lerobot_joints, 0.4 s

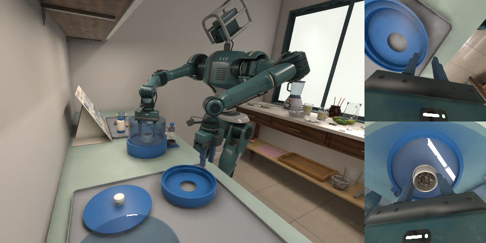R joints 74 4 -88 56 -103 82 0, 545 -11 88, 0 -1 -100, 79 -61 0, 56. L joints 96 54 -124 90 -86 61 -52, 476 341 85, 0 0 -100, -100 -8 0, 36. Torso joints 432. Base. Camera 920 743 407, -59 -75 -28, -79 60 6
{"right_j1.pos": 74.4, "right_j2.pos": 4.4, "right_j3.pos": -88.4, "right_j4.pos": 56.2, "right_j5.pos": -103.5, "right_j6.pos": 82.0, "right_j7.pos": 0.4, "right_grip.pos": 51, "left_j1.pos": 96.0, "left_j2.pos": 54.2, "left_j3.pos": -123.6, "left_j4.pos": 90.0, "left_j5.pos": -86.2, "left_j6.pos": 61.3, "left_j7.pos": -51.5, "left_grip.pos": 33, "t1.pos": 431.6, "forward.pos": 0.0, "left.pos": 0.0, "turn_left.pos": 0.0}

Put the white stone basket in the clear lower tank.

{"right_j1.pos": 73.8, "right_j2.pos": 4.0, "right_j3.pos": -88.6, "right_j4.pos": 55.2, "right_j5.pos": -103.7, "right_j6.pos": 81.3, "right_j7.pos": -0.1, "right_grip.pos": 43, "left_j1.pos": 95.9, "left_j2.pos": 54.1, "left_j3.pos": -123.6, "left_j4.pos": 89.8, "left_j5.pos": -86.1, "left_j6.pos": 61.3, "left_j7.pos": -51.6, "left_grip.pos": 33, "t1.pos": 431.6, "forward.pos": 0.0, "left.pos": 0.0, "turn_left.pos": 0.0}
